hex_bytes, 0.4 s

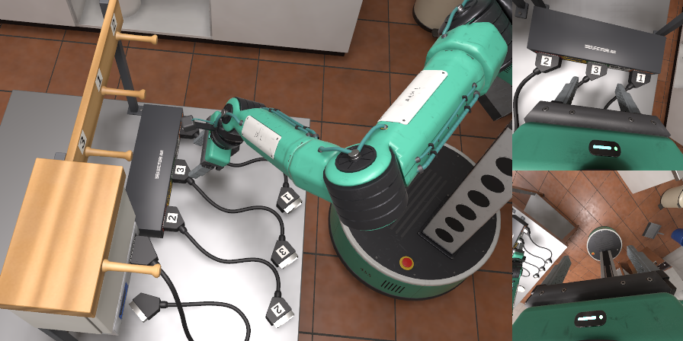R 246 661 1109, 0 100 0, 65 0 76, 110. L -87 1109 599, -49 87 5, 8 0 100, 72. Camera 1209, 3 89 46, 100 -4 0

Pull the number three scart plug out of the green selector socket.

7FB8087FE8008008000007FE7FC82E800800800587
